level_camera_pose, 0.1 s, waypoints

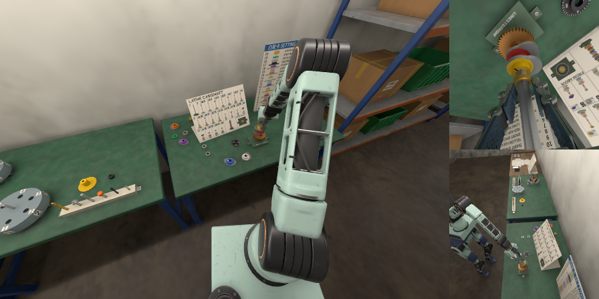R 237 618 717, 8 82 57, -99 1 12, 28. Base. Camera 803, 0 78 63, 100 0 0
R559654429508582557401501512028 B500500500

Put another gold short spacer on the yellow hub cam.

R559658429507582557401501511000
